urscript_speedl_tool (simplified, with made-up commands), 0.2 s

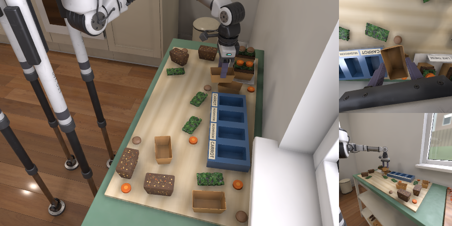R 202 618 842, 0 100 0, 0 0 100, 52. Base. Camera 1545, 0 71 70, 100 0 0

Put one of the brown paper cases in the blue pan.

speedl(in_tool([-0.068, -0.208, 0.015, 0.00, -0.01, 0.35]), a=5)
rq_move(138)
set_base([0.000, 0.000, 0.00])
